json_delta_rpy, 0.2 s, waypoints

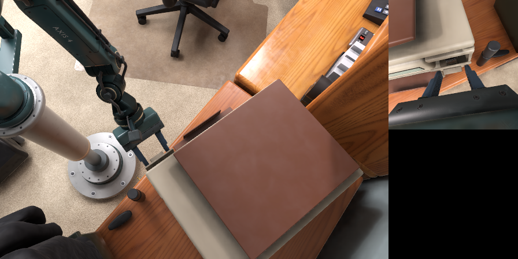R 372 -165 137, 33 -55 -77, -86 -52 0, 54. Camera 429 -324 845, 7 30 -95, 99 -10 4

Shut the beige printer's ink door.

{"arm": {"position": {"x": 5.0, "y": -8.7, "z": 1.0}}}
